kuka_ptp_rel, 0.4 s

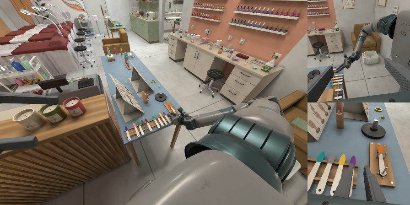R joints -16 72 -36 123 -21 -52 -81, 458 -486 77, 77 -17 -61, -21 -98 0, 25. L joints 55 35 -18 125 -55 82 -15, 399 76 576, -31 -88 -35, -95 29 10, 128. Torso joints 855. Base. Camera 118 -50 781, 55 -42 -72, -60 -80 0

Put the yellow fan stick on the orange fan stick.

R: PTP_REL {A1 0.90, A2 -5.64, A3 -2.53, A4 1.08, A5 -2.14, A6 -3.79, A7 -3.76}
